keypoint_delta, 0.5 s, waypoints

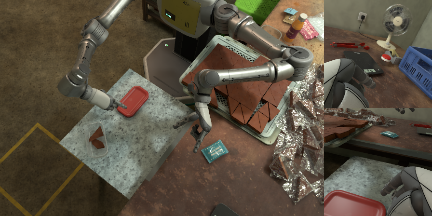R -191 1129 567, 29 88 38, 80 0 -60, 74, tips 9 -10 133, 16 112 134, 6 47 81, -11 43 71. L 114 985 336, -64 58 -51, -63 0 78, 72, tips 9 10 133, 16 -111 135, 7 -47 80, -11 -44 71. Camera 1219, 2 91 42, 100 -2 0

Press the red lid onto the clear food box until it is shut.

R573548534499501501499501501t500500500m501500500r500500500 L500500500497500504503500497t500499500i500499500m500500500r500500500
